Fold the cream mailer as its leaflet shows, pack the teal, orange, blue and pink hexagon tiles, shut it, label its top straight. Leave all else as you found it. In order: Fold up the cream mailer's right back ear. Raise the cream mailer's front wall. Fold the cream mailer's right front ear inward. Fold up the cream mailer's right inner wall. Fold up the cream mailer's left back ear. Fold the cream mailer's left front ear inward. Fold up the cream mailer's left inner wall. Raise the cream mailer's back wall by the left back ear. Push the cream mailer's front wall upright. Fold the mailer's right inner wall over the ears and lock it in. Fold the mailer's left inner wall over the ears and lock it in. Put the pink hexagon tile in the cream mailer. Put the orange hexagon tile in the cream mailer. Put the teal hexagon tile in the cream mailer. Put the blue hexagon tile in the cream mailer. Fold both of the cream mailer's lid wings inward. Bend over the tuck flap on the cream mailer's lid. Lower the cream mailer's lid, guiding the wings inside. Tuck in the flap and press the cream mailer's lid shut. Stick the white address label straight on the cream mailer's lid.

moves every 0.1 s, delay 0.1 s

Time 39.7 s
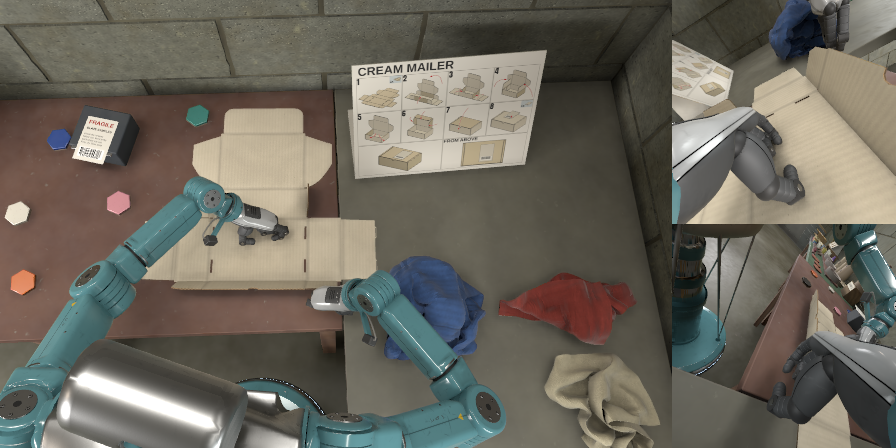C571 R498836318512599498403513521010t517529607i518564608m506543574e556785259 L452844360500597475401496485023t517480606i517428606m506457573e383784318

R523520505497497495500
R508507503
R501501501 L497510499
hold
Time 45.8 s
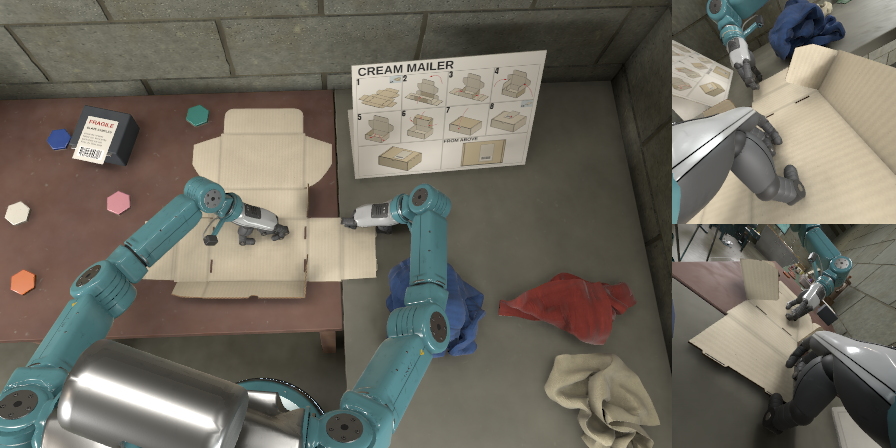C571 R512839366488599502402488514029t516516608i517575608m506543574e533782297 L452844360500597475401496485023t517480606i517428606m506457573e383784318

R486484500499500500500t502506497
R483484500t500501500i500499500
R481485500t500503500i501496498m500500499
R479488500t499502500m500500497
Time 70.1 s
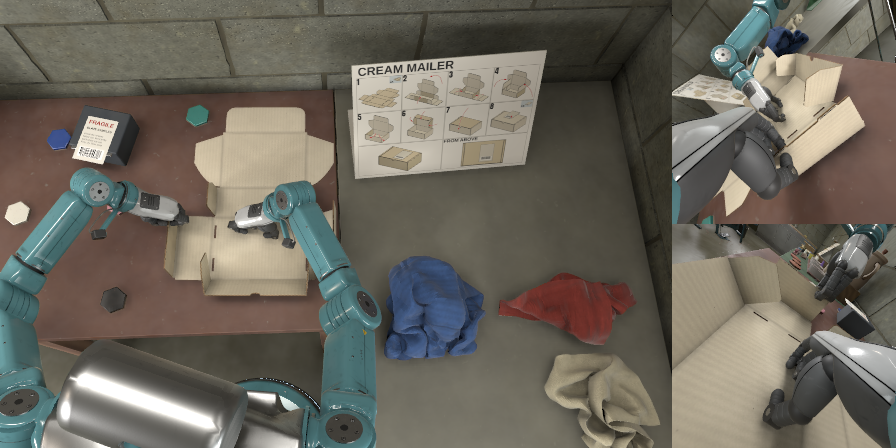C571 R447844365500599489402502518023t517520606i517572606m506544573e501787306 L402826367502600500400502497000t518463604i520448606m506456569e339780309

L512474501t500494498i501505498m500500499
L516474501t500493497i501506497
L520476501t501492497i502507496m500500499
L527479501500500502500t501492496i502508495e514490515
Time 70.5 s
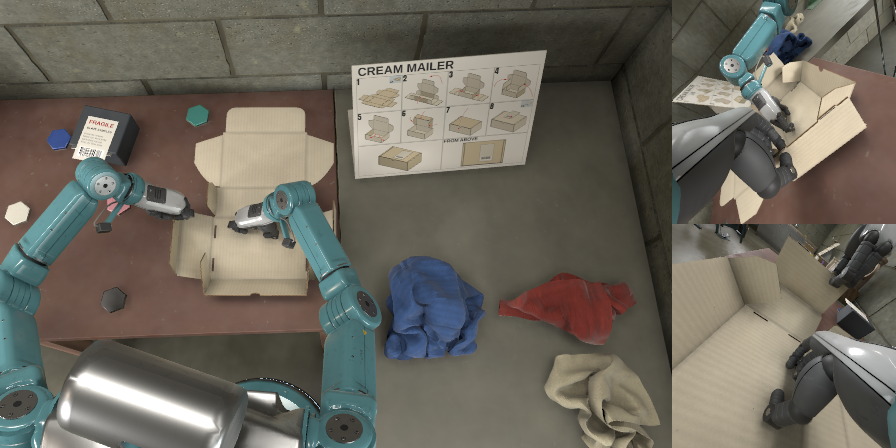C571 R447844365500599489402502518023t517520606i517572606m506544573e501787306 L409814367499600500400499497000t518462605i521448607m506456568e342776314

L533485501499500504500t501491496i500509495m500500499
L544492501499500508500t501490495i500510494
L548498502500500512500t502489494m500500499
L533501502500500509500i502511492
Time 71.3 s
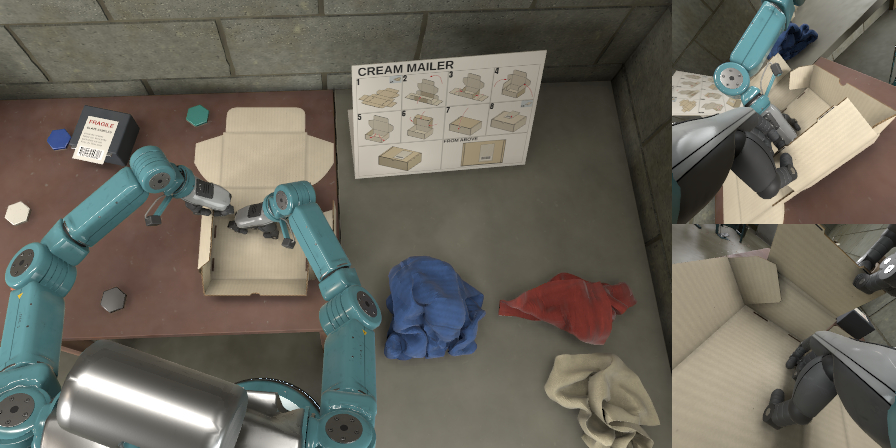C571 R447844365500599489402502518023t517520606i517572606m506544573e501787306 L427810366483599500401483497000t518463606i519447608m506456567e359771324

L486487502t500502500i500498500
L485484501t500502500i500498500
L485485501t500506500i499492499m500500502
L490491501t499510500i498488499m500500505
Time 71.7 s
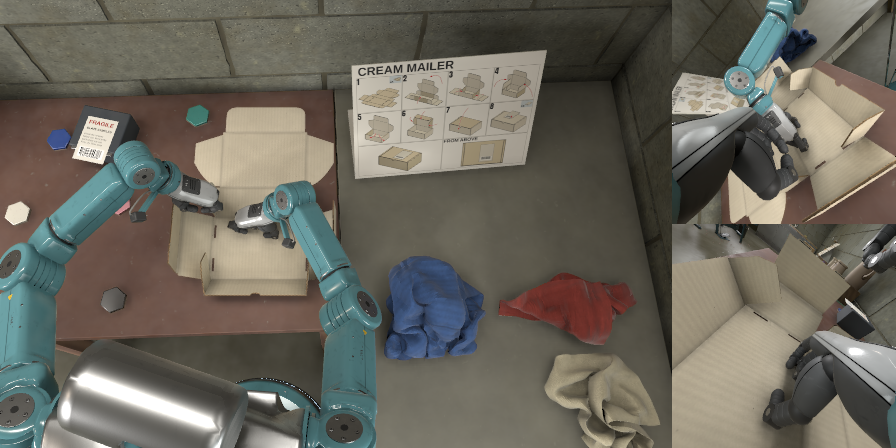C571 R447844365500599489402502518023t517520606i517572606m506544573e501787306 L421803367484599500401484497002t518466606i519443608m506456567e353768323

L496497501t499515500i498484499m500500506
Lt499510501
Lt499504500m500500503
L499504502501501499500t500499500i500500501
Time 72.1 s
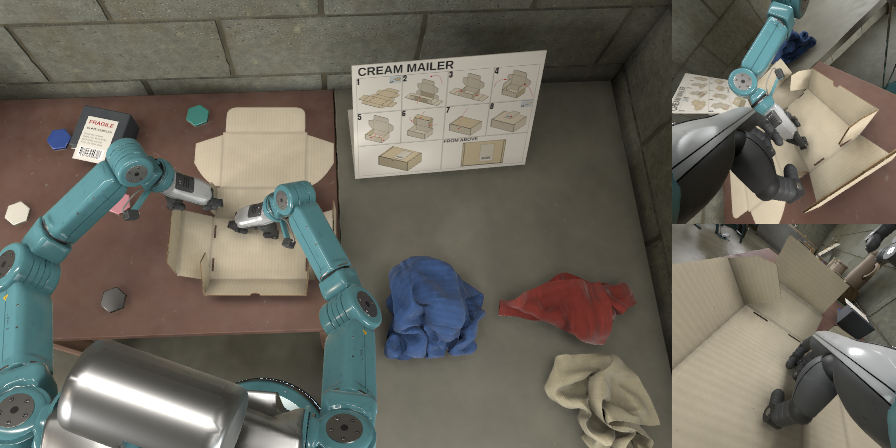C571 R447844365500599489402502518023t517520606i517572606m506544573e501787306 L420802367484599500401484497022t517479607i517428607m506456573e353768323

L497518505506502496500t500496499i500504500
L495534508511503492500t500498500i500502500
L493541509513503490500t500496499i500503499m500500499
L492540509514503490500t501500500i500499500m499500500
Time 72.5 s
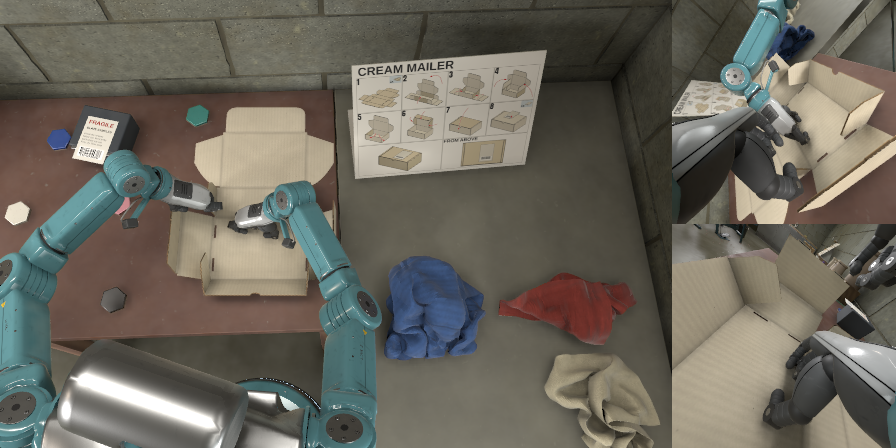C571 R447844365500599489402502518023t517520606i517572606m506544573e501787306 L418813369494599513400494500017t517476606i517431607m506457574e347775317

L489529512513502494500
L488516515510501498500m500500501
L498506521
L510501526
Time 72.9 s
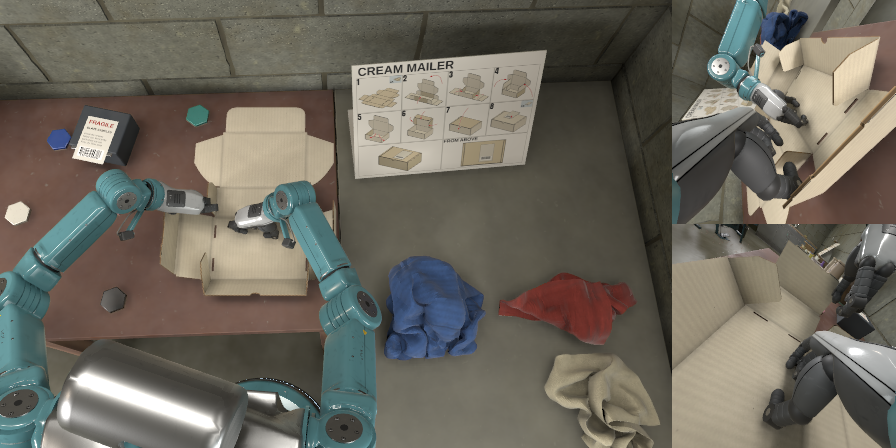C571 R447844365500599489402502518023t517520606i517572606m506544573e501787306 L415821375500596527400500501018t517476606i517430607m506457574e344780313

L517499528500500500500
L516500526t500497500i500503500
L510508516t500495500i500505500
L503517506
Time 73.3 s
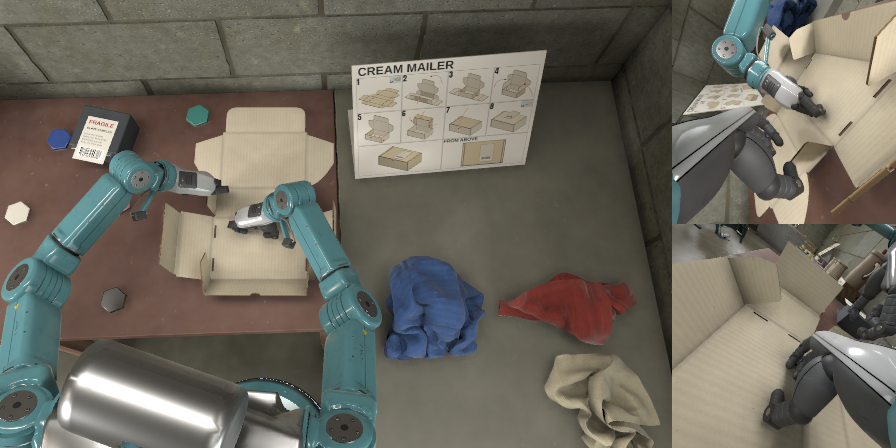C571 R447844365500599489402502518023t517520606i517572606m506544573e501787306 L422822386500596527400500501015t517474606i517432608m506457575e356778319

L499523502t500498500i500501500
L500522501t500498499i501503499m500500499
L500514500t500501500i500501500m500500499
Lt500500499i500502500
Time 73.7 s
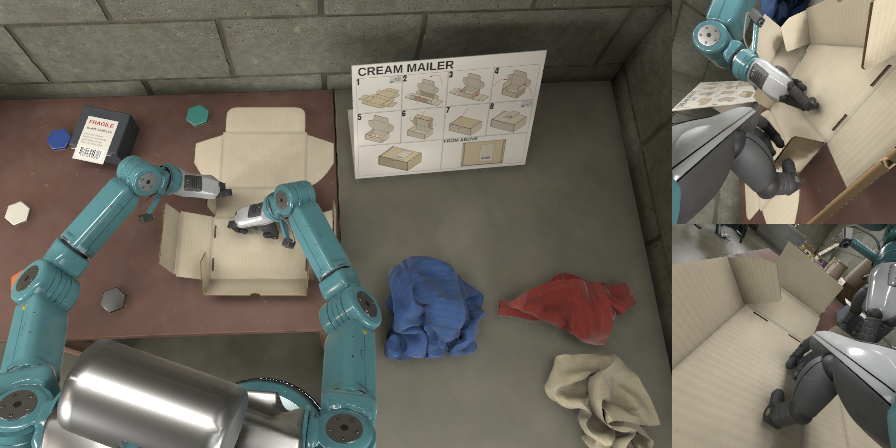C571 R447844365500599489402502518023t517520606i517572606m506544573e501787306 L422830386500596527400500501010t517471606i518435607m506457574e357780318

L499501501t500495498i501506498m500500498
Lt500499500i500501500m500500501
L501501501t501494499i501506498m500500499
Lt500498502i500503502m500500501
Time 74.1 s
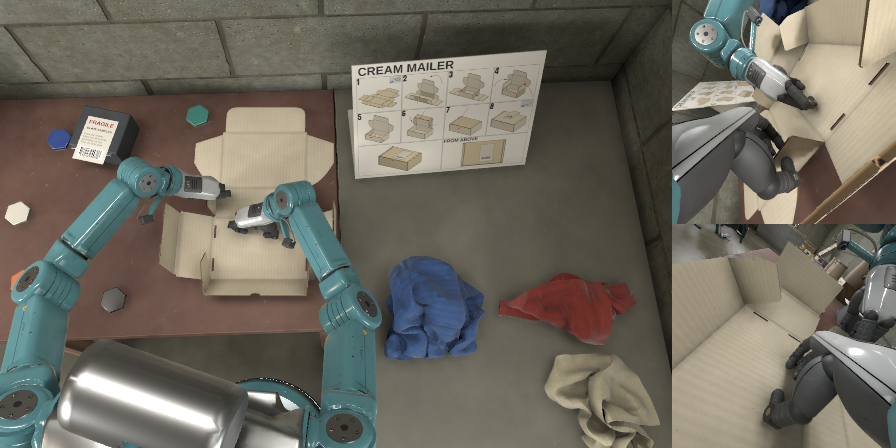C571 R447844365500599489402502518023t517520606i517572606m506544573e501787306 L421830386500596527400500501007t518469605i518438607m506457573e357781318

Lt500497501
Lt500498501i500503501
Lt500497500i501505500
Lt500497500i501505500
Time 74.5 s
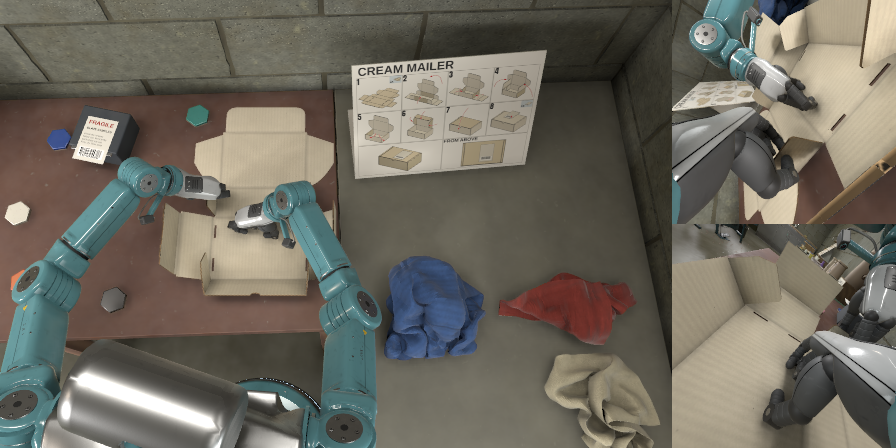C571 R447844365500599489402502518023t517520606i517572606m506544573e501787306 L422830386500596527400500501000t518465606i519443608m506457574e358781318

Lt500497500i501505500
Lt500497500i500504500
Lt499500500i500501500
Lt501495497i501506496m500500499
Lt502489492i503512491m500500497
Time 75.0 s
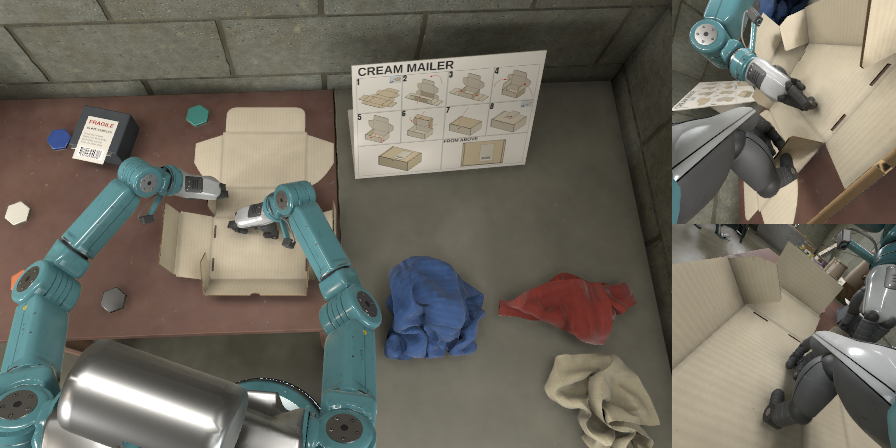C571 R447844365500599489402502518023t517520606i517572606m506544573e501787306 L422830386500596527400500501000t517463607i519447609m506457574e358781318

Lt502484489i503515488
L500501502t502485490m500500497
R500511498 L500501502t502484490i504516488m500500497
R500505498 L501501501m500500497
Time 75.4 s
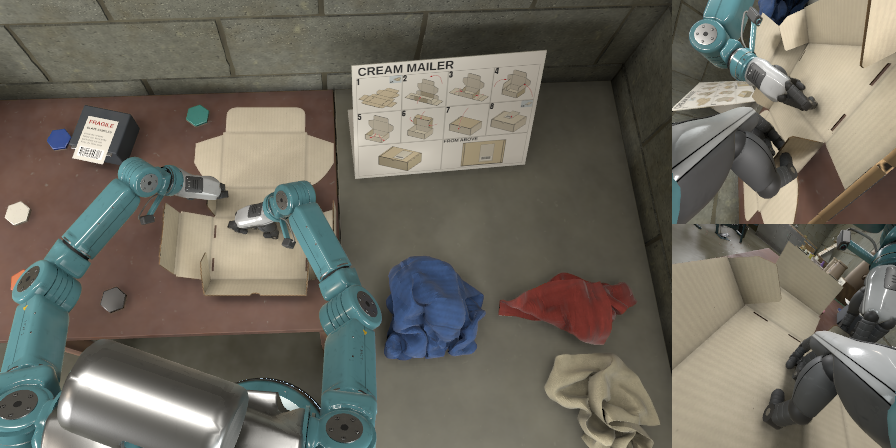C571 R447844365500599489402502518023t517520606i517572606m506544573e501787306 L422830386500596527400500501000t518462606i519448608m506457570e358781318

R500496497 Lm500500497
R501480496503501502500e519503495
R502464495508503503500t500499500i500502500m500500501 Lm500500497
R502457491509503503500
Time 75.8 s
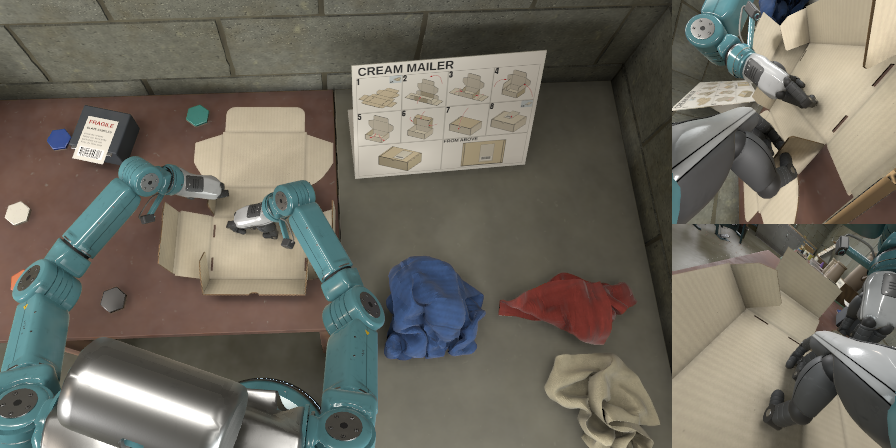C571 R447838364499600492402500519025t516519607i516574608m506544573e508789304 L422830386500596527400500501000t518462606i519448608m506457567e358781318

R501457489509503503500
R501461485509503503500 Lm500499498
R502464478509503503500
R502469471509503503500
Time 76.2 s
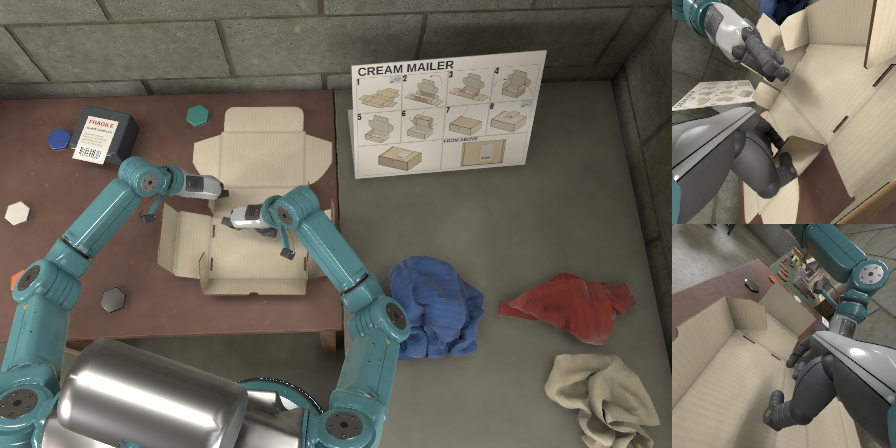C571 R447822360495600505403494523026t516519606i516575607m506544574e516790300 L422830386500596527400500501000t518462606i519448608m507456564e358781318

R501474468508502503500
R500485478505501502500
hold
hold
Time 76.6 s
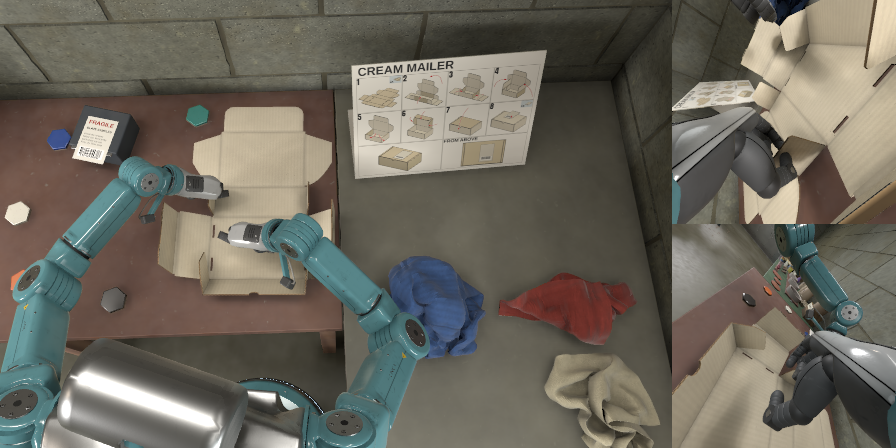C571 R448811349492598517404488525026t516519606i516575607m506544574e524793293 L422830386500596527400500501000t518462606i519448608m507456563e358781318

hold
hold
Rt501498504i499503506m500500505
Rt502491513i500513515m499503521
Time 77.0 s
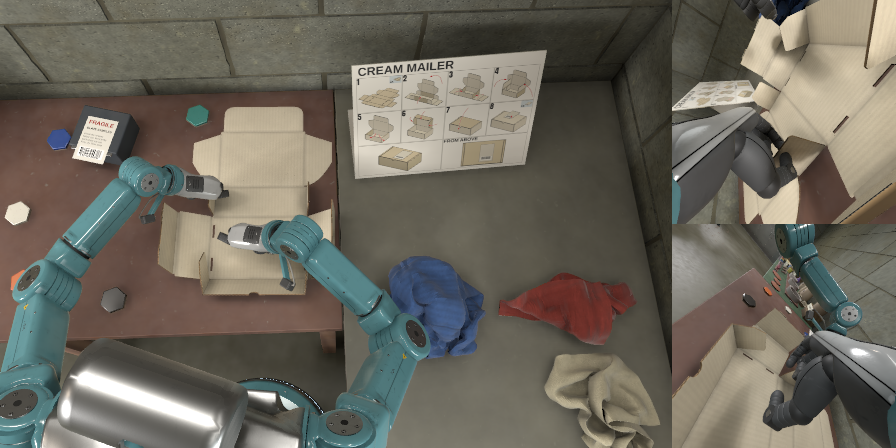C571 R448811349492598516404488525027t516518607i516576609m506544575e524793293 L422830386500596527400500501000t518462606i519448608m507456563e358781318

Rt501480517i502523516m498525542
Rt499474511i504524508m498548542
Rt500480503i505514501m499556526
Rt499490500i503505500m500533510
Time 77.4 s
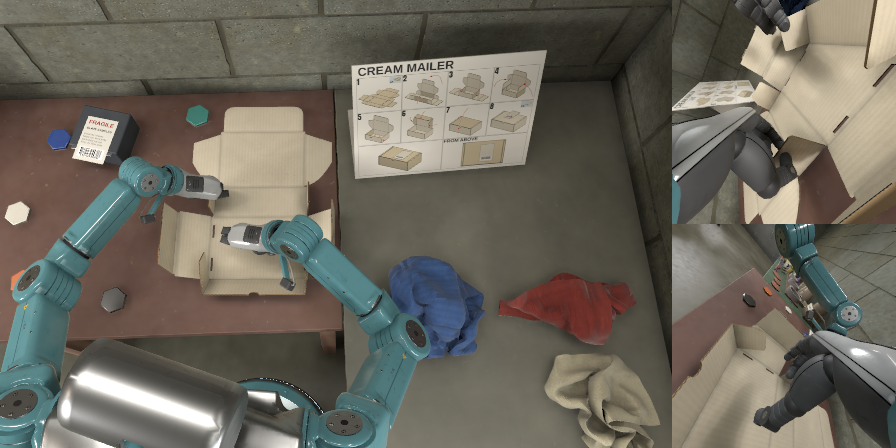C571 R448811349492598516404488525089t517492624i519604624m504588625e524793293 L422830386500596527400500501000t518462606i519448608m507456563e358781318

Rt498496500i502502500m500519501
Rt498498500
hold
R500500498t500504501i500493501m500499499
